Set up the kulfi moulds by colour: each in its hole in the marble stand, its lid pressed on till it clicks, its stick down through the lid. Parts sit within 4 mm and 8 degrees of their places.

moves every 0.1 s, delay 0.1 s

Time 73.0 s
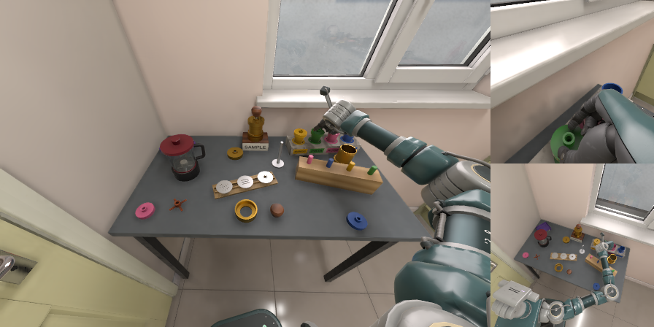C544 R586600410475581553590500543015t515525624i515567626m506543574r491540566l479539559e605563295 E487544

R499510499t500501500
R500512499
R500517499
R500520500t498501500
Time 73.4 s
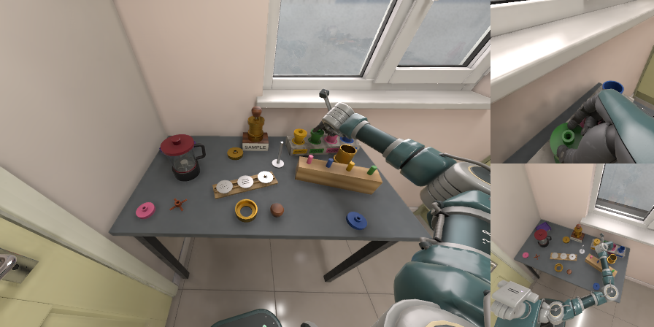C543 R586602411474580555590499543014t517526625i516567626m506543574r491540566l479539559e606564296 E487544

R499523500
R499524500t496502500i498501500
Rt494502499
Rt493502499
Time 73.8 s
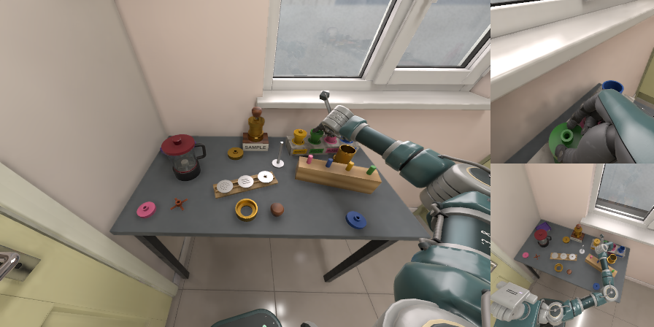C543 R587603412474579556590499543015t519525624i517567625m506543575r491540566l479539559e606564297 E487544

Rt492502499
R498519500t491496500i496508500
R498511500t490495500i495509500
R498505500t490494500i495510500
R499500500t490493500i496511500
